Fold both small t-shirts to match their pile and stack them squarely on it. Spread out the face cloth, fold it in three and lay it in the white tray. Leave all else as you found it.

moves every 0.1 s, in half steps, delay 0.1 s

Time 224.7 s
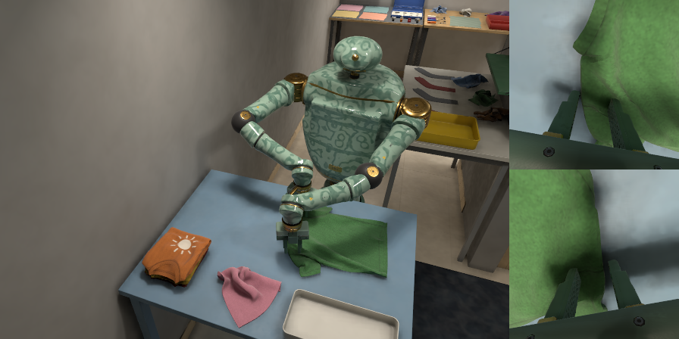C536 R548759531505600498414505550036e490674568 L534759482505600499600494499037e598693510

R500510500 L500510500
R501508501 L500508500
R501508501 L501508501
R500506500 L501506501
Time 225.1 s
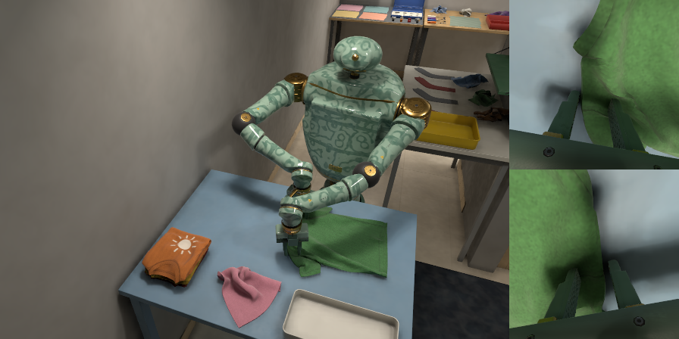C536 R548761531505600498414505550036e491675568 L534761482506600498600494500037e597693510

R500506500 L500506500
hold
R500502500 L500504500
R500502500
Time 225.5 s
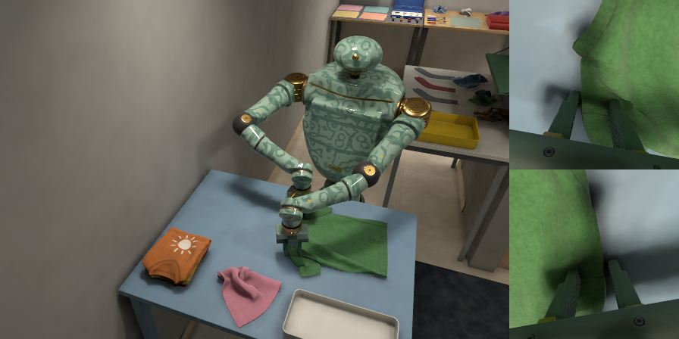C536 R548762531505600498414505550036e491676568 L534762482505600498600495499037e597693511

hold
hold
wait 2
R501500499500500500495 L503504500500500500496
R506500497500500500491 L508504500500500500492
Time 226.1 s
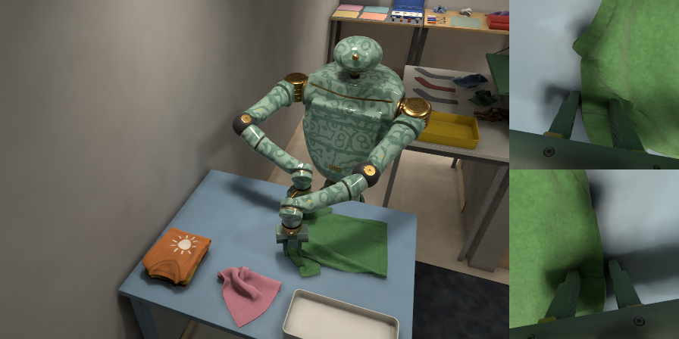C536 R548762531505600498414505550036e491676568 L534762482505600499600495499034e597693511

R507500496 L508504500
R506500497500500500497 L508504500500500500496
R504500499 L508504500
R504500499500500500496 L507504499500500500496
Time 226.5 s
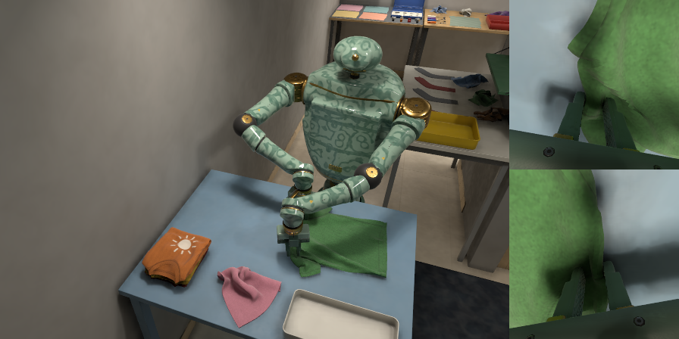C536 R549762530505600498414505550024e492676567 L535762482505600498600495499024e599694509

R504500499 L508504500
R506500497500500500496 L507504501500500500496
L507504501
R504500499500500500496 L506504500500500500496
